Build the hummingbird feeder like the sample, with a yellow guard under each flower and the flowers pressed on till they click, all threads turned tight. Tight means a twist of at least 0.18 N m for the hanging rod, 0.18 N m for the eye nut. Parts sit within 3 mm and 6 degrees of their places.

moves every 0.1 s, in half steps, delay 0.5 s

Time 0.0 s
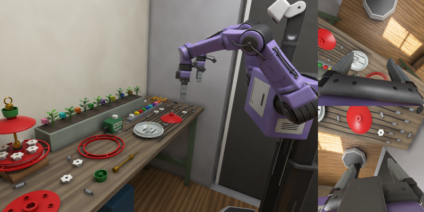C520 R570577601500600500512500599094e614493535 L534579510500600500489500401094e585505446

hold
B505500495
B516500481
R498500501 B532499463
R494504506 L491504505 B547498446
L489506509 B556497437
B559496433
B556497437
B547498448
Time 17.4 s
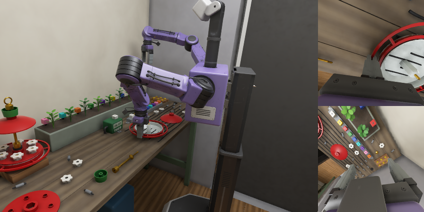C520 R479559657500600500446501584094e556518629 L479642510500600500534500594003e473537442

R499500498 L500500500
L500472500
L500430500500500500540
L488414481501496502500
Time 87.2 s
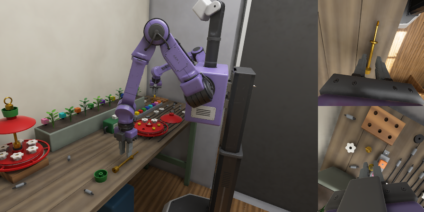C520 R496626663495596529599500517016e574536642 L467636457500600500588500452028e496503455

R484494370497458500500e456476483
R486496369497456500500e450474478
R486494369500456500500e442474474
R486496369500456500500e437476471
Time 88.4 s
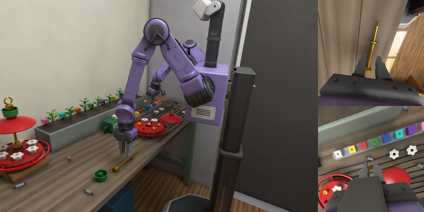C520 R488623595476595518557499582016e553524632 L467636457500600500588500452028e496503455

R486504366500456500500e430508430
R487504367499456498500e433514428
R486508366497456500500e436520425
R487508370497458500500e440524427
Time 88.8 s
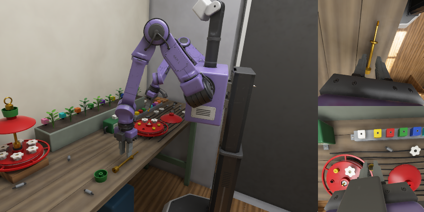C520 R485623572473596510533500594016e540521622 L467636457500600500588500452028e496503455

R489510389498460501500e452526439
R490506413498466501500e465526456
R493504449498478501500
R496502475
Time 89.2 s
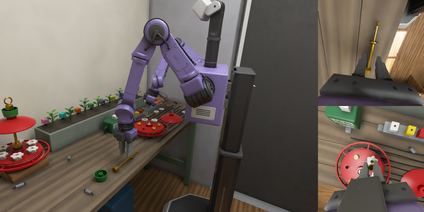C520 R483623549471596503507499600016e528522610 L467636457500600500588500452028e496503455

hold
hold
hold
R500522500
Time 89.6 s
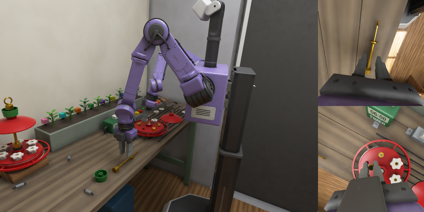C520 R481625529471596496483499599016e519526598 L467637456500600500588500452028e496503455

R500542500
R501556502500498500500
R500552500
R501534502e488524497
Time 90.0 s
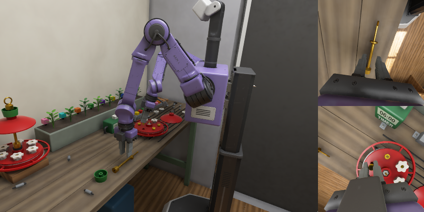C520 R481625526471596494479500598016e517527597 L467636457500600500588500452028e496503455

R500516500
hold
hold
hold
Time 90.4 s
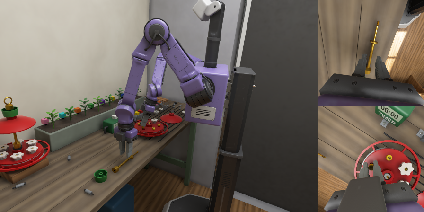C520 R481632526471596494478500598016e516530595 L467636457500600500588500452028e496503455

R500502500499500498512
hold
hold
hold
R501494502
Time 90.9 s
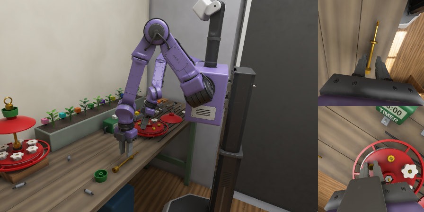C520 R481635526471596493478500598016e514533595 L467636457500600500588500452028e496503455

R500470500
R502446506500502500526
R507444535502506499500e532464534
R517460570503510495500e541472559
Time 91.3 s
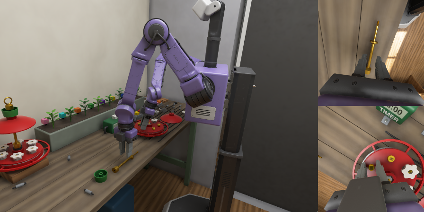C520 R481635526472596493478501598028e514533595 L467636457500600500588500452028e496503455

R522478605503516490500e551482582
R525488623501518489500e560488590
R526496630501520489500e568494594
R529500630501520489500e574502592
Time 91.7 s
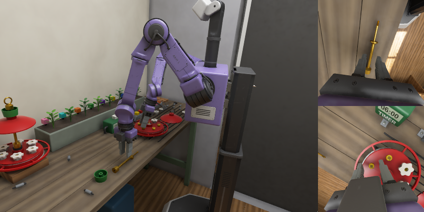C520 R481630526472596493479501598054e516530596 L467636457500600500588500452028e496503455

R530502632503520488500e579508588
R530504632502522486500e584512581
R530508632502522486500e588518576
R528512630500522487500e590524569
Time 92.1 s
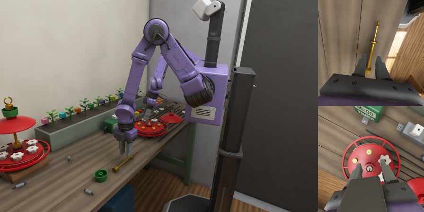C520 R485625544476597496487501599054e524526609 L467636457500600500588500452028e496503455

R528514630501520489500e593528564
R528516630501520489500e592534555
R528520630500520487500e588540548
R528522630500520487500e585542540
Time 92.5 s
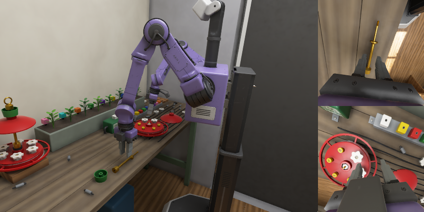C520 R490626567483598499500501600054e538527625 L467636457500600500588500452028e496502455

R528526630500520487500e579544532
R528530626500520487500e568544525
R523530607499520488500
R519526582500516490500
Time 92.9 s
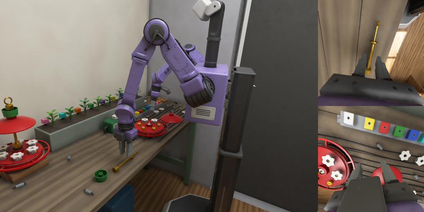C520 R495628589489599500512501599054e554532636 L467636457500600500588500452028e496503455

R513516549501512494500
R504508522
R501502507502502499500
hold
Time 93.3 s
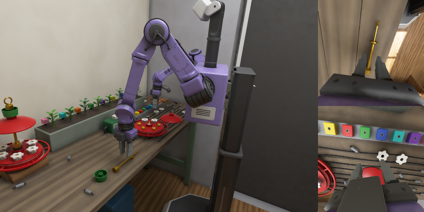C520 R500632611496600500524501597054e569540643 L467636457500600500588500452028e496503455

R500500500
R500504500
R499532498
R498560497
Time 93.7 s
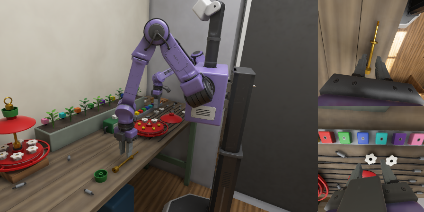C520 R502635619500600499530501595054e574544644 L467636457500600500588500452028e496503455

R499566496
R499550498
R500526500
R500512500501500502460
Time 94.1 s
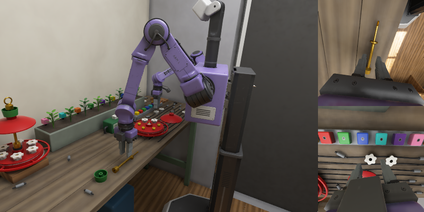C520 R502635619500600500530500595054e573543644 L467636457500600500588500452028e496503455

R500504500501502502460
R500500500500502500460
R500500500500502500490
R500500500500500500490
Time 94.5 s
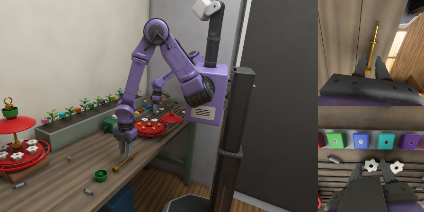C520 R501646619501600500530500595054e567544643 L467636457500600500588500452028e496503455

R500500500500500500490
hold
hold
hold
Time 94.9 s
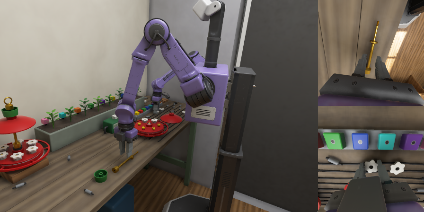C520 R501646619500600500531500595036e566544643 L467636457500600500588500452028e496503455

hold
R500462500e527500505
R501426494500498500500
R502416468500496500500
R505436435500494500500
R507456403500492500500
R505464387499490498500e451458480
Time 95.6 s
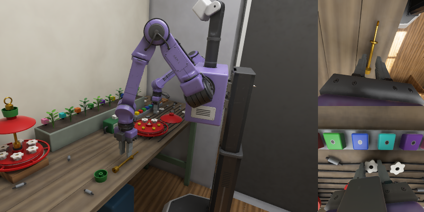C520 R501646619500600500531500595036e566544643 L467636457500600500588500452028e496503455

R506470378499490498500e439456474
R508474374499490498500e428456467
R510478373500490500500e422458459
R508480371498490501500
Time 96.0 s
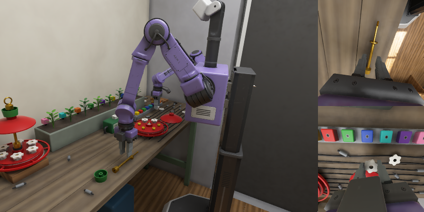C520 R502635614499600500529500596036e571542643 L467636457500600500588500452028e496503455

R507484373498490501500
R506488371497492500500
R507492370497492500500e409470424
R507496370497490500500e413480418
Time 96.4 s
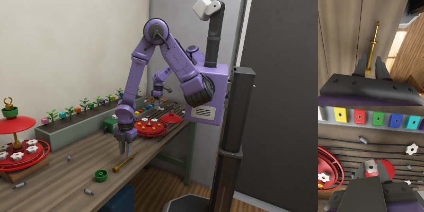C520 R502629594500600501524499597036e561534639 L467636457500600500588500452028e496503455

R507500370497490500500e415488411
R506506375497490500500e420494408
R507510393497492500500e433500418
R505510415498492501500e451504434
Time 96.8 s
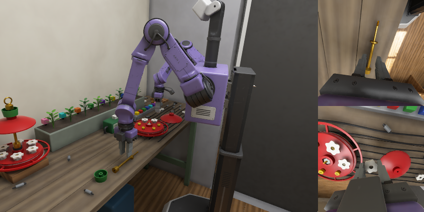C520 R504626572500600501518499598036e546526629 L467636457500600500588500452028e496503455

R502508450
hold
hold
hold
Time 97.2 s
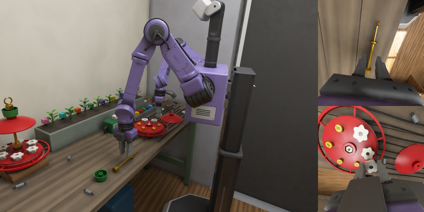C520 R505626550500600501513499599036e530522613 L467636457500600500588500452028e496503455

R500500500
R500502500
R500516500500504500500
R498530501499510498500
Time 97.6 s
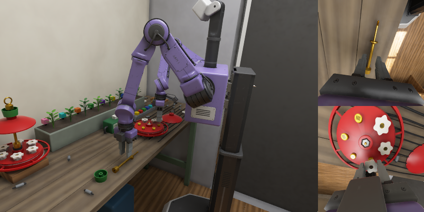C520 R505627539500600501509499600036e524523604 L467636456500600500588500452028e496503455

R498540501
R497540500
R500540500
R500536500e483522491
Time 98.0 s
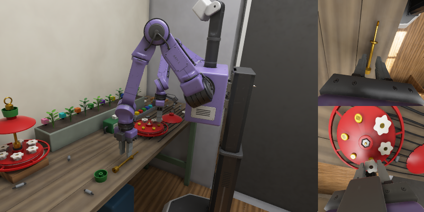C520 R505627539500600500509500600036e524523604 L467636457500600500588500452028e496503455

Re488520497
hold
R501510502
R498492501
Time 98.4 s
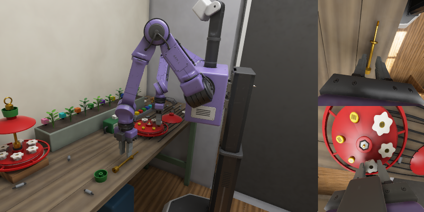C520 R505633539501600500513500599036e521525602 L467636457500600500588500452028e496503455

R498488501
R500488500
hold
hold
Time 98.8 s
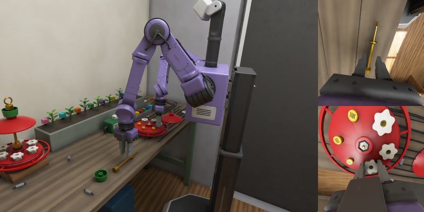C520 R505635539500600500513500599037e520527602 L467636457499600500588500452028e496503455

hold
R500504500
R500510500
hold
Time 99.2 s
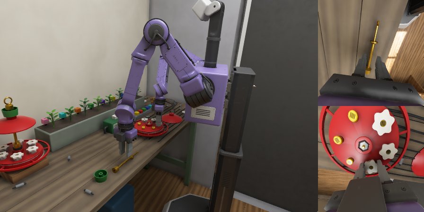C520 R505634539501600500513500599036e521526602 L467636457500600500588500452028e496503455

R500506500502500499511
hold
hold
R500500500499500498500
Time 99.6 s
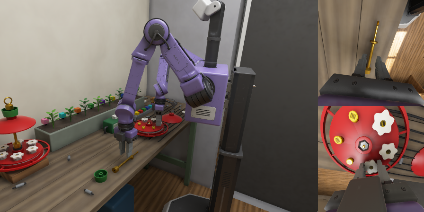C520 R505634539500600500513500599036e521526602 L467636457500600500588500452028e496503455

R501496502
R501472502
R502446506500500500507e527476522
R507444535500496500500e544476549
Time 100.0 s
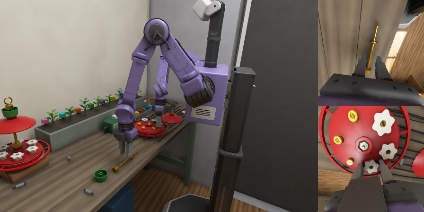C520 R505635539500600500514500599047e520526601 L467636457500600500588500452028e496503455

R513462571500492500500e558488577
R512482610500490500500e575500599
R509490628500488500500e591510606
R502494636500486500500e602524608
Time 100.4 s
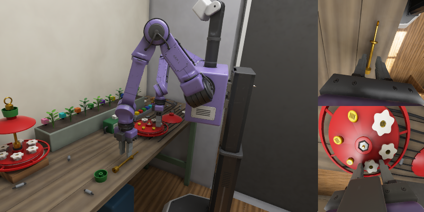C520 R505634539500600500514500599047e521526602 L467636457500600500588500452028e496503455

R498496636502486499500e608532598
R495498636502486499500e609540587
R491500637503486500500e608544573
R485500636503486500500e600548559
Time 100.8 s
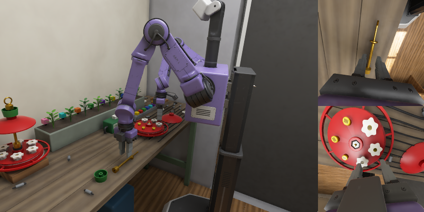C520 R507626549500600500510500600054e530523614 L467636456500600500588500452028e496502455

R481502637503486500500e593552547
R478504637502486499500e582550537
R476506638502486499500e569548527
R473506638503486500500e553542519
